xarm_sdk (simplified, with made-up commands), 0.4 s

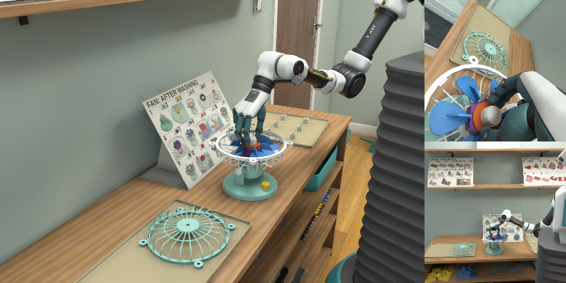R 541 -298 168, 0 -1 -100, 99 12 0, 37, tips 15 21 124, 24 73 125, 6 72 125, -10 40 66, -21 39 59. Base. Camera 1281 449 627, -57 -71 -41, -78 63 -2
arm.set_servo_cartesian([541.0, -297.6, 167.6, 179.9, 0.8, 96.9])
arm.set_gripper_position(323)
arm.move_thumb(15.3, 21.0, 124.3)
arm.move_index(24.0, 72.5, 125.3)
arm.move_middle(6.1, 72.5, 125.2)
arm.move_ring(-9.9, 40.3, 66.1)
arm.move_little(-21.0, 39.4, 59.3)
base.move(0.0, 0.0, 0.0)

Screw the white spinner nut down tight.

arm.set_servo_cartesian([541.1, -297.0, 168.7, 179.9, 0.1, 149.0])
arm.set_gripper_position(327)
arm.move_thumb(15.4, 21.1, 124.4)
arm.move_index(24.0, 73.2, 125.7)
arm.move_middle(6.1, 72.4, 124.5)
arm.move_ring(-10.0, 40.3, 65.5)
arm.move_little(-21.5, 39.5, 58.7)
base.move(0.1, 0.1, 0.0)
